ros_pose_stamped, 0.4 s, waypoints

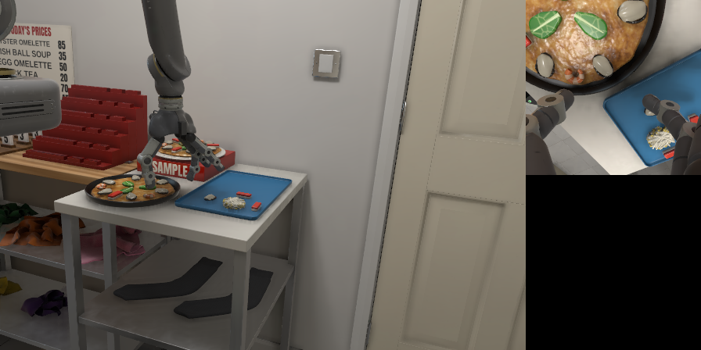R 488 -86 69, 4 -2 -100, 88 -48 4, 90, tips 0 -64 176, 30 121 160, 0 49 178, -30 124 157. Base. Camera -378 -673 379, 90 35 -27, 38 -92 6
pose: {position: {x: 0.4878, y: -0.0862, z: 0.0688}, orientation: {x: 0.859, y: 0.512, z: 0.011, w: 0.018}}
gripper: {position: 0.0900}
thumb: {thumb_x: 0.0000, thumb_y: -0.0640, thumb_z: 0.1757}
index: {index_x: 0.0303, index_y: 0.1211, index_z: 0.1602}
middle: {middle_x: 0.0000, middle_y: 0.0493, middle_z: 0.1780}
ring: {ring_x: -0.0303, ring_y: 0.1244, ring_z: 0.1569}
base: {forward: 0.0000, left: 0.0000, turn_left: 0.000}

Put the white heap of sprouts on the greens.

pose: {position: {x: 0.5121, y: -0.1772, z: 0.0634}, orientation: {x: 0.841, y: 0.541, z: 0.005, w: 0.010}}
gripper: {position: 0.0724}
thumb: {thumb_x: 0.0000, thumb_y: -0.0492, thumb_z: 0.1759}
index: {index_x: 0.0303, index_y: 0.1255, index_z: 0.1560}
middle: {middle_x: 0.0000, middle_y: 0.0453, middle_z: 0.1780}
ring: {ring_x: -0.0303, ring_y: 0.1245, ring_z: 0.1568}
base: {forward: 0.0001, left: 0.0000, turn_left: -0.001}
